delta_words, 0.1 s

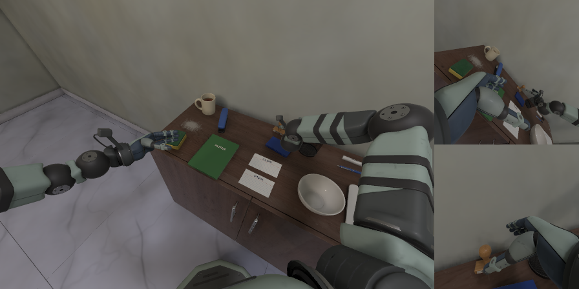R 327 506 563, -9 58 81, 94 -21 26, 81, tips 13 -9 104, 18 88 105, 3 89 105, -11 89 102. L -135 370 338, 100 -2 4, 3 -37 -93, 81, tips 13 10 103, 18 -89 104, 3 -89 105, -11 -90 102. Camera 1396, 0 76 65, 100 0 0

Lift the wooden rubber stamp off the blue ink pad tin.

R left 3 down 19 away 15 tipaway 0 close 10t500509501i500491501m500491500r500491500 L away 1
